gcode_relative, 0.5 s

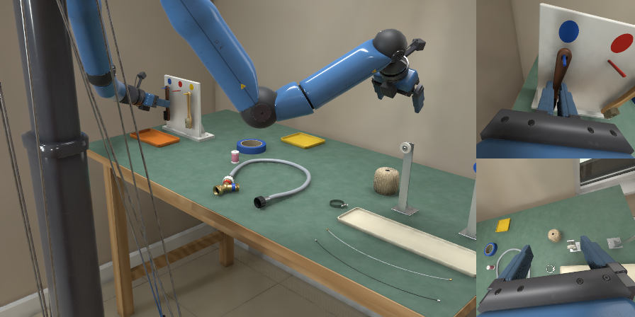R 602 -481 337, 68 21 -70, 12 -98 -18, 94. L 589 576 126, 93 2 -36, 2 -100 0, 13. Base. Camera -590 -1169 666, 63 69 -35, 74 -67 0

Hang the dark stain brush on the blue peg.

T2 G91 G1 X0.2 Y0.1 Z-1.4 A-0.4 B-0.3 C0.0 S40.5
